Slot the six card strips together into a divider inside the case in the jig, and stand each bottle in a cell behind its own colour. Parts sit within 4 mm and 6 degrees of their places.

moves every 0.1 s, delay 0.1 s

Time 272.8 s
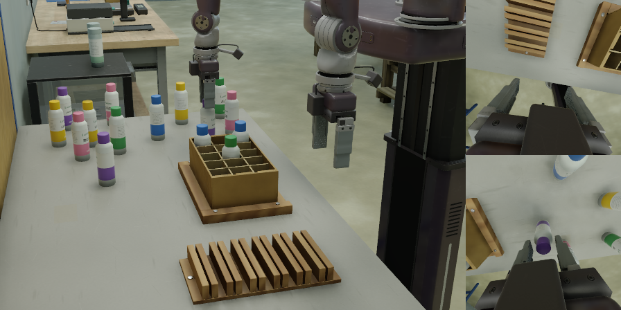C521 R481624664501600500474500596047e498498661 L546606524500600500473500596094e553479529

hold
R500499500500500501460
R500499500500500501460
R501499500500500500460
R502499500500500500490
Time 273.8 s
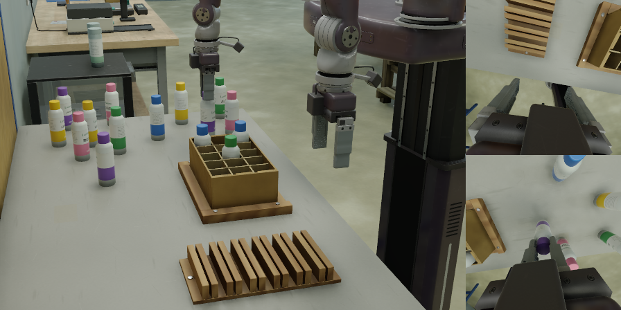C521 R481616664500600500474500596027e500494660 L546606525500600500473500596094e553479529

R508452478
R511456469
R514463461
R516470456499500500500
R517476453
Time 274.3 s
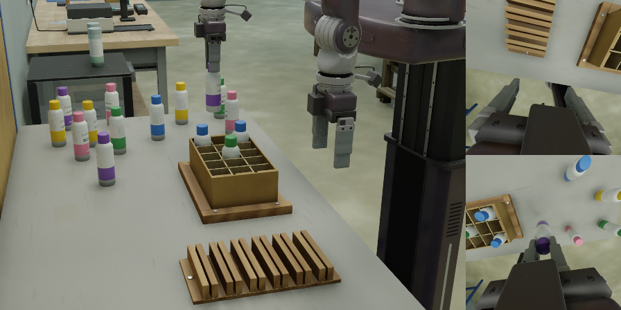C521 R487594649500600501474499596027e512473649 L546606524500600500473500596094e553479529

R518481450
R518486448
R519490448
R519493447
R519495447
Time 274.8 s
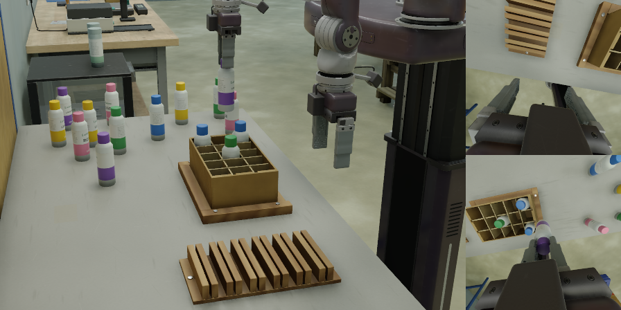C521 R496586622499600501474498596027e523465634 L546606524500600500473500596094e553479530

R519497447498500499500
R519498447
R519499447
R519500447
R520503447
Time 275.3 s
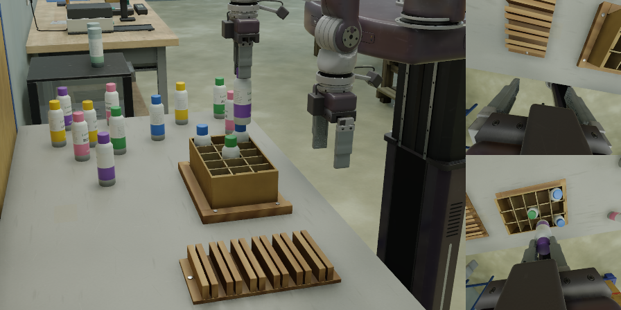C521 R506585593500600501474499596027e529466619 L546606524500600500473500596094e553479530

R519506448
R518512451
R516518456
R511521471
R506520486
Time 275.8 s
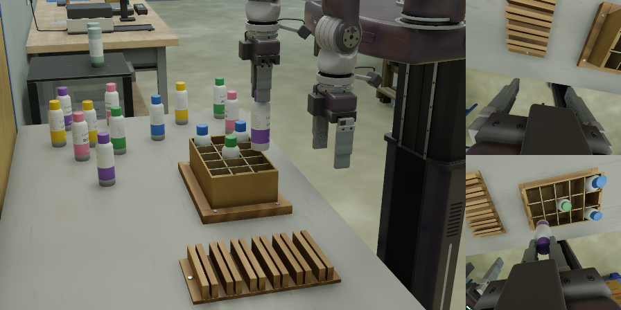C521 R515592568500600501474499596027e533474602 L546606524500600500473500596094e553479530

R503512495
R501504500
hold
hold
hold
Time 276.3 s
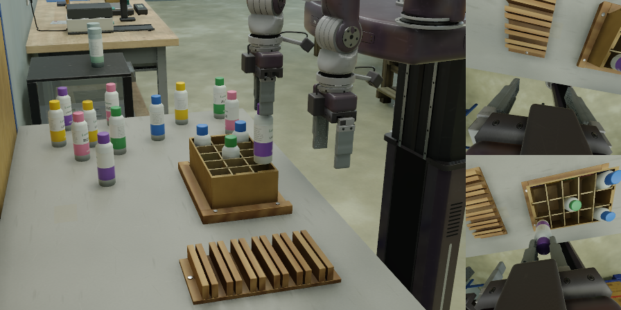C521 R516597565500600500474500596027e532479597 L546606524500600500473500596094e553479529

R501505503
R501512506
R501515505
R501515503
R501521501
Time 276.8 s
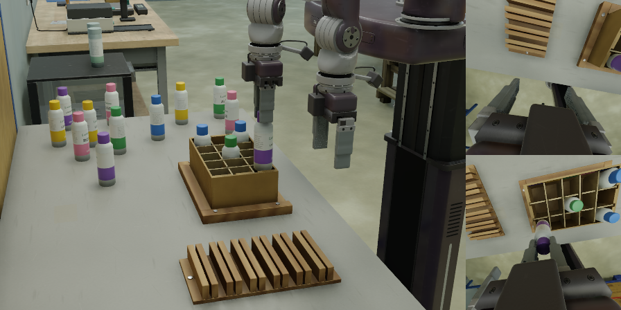C521 R516602567500600500474500596027e531482596 L546606524500600500473500596094e553479529

R500528500
R501533501
R501533502500500501500
R501525502
R501515501
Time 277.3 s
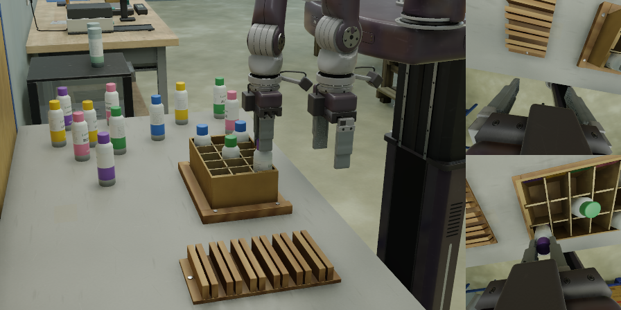C521 R516619567499600501474499596027e528495590 L546606524500600500473500596094e553479529

R501508501
R501504501
hold
R500499501
hold
hold
